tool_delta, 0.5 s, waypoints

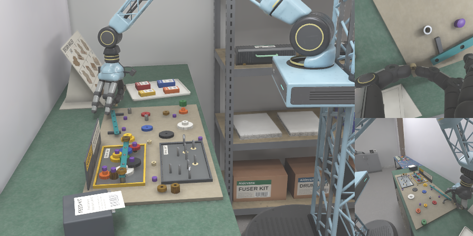R -279 599 1680, -2 100 -4, -38 -4 -92, 7, tips 0 -18 158, 30 109 168, 0 12 161, -30 109 168. Base. Camera 639, -1 37 93, 100 3 0

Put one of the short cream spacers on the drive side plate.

R600575467500502457493t500502499i500501500m500497498r500501500 B500500500
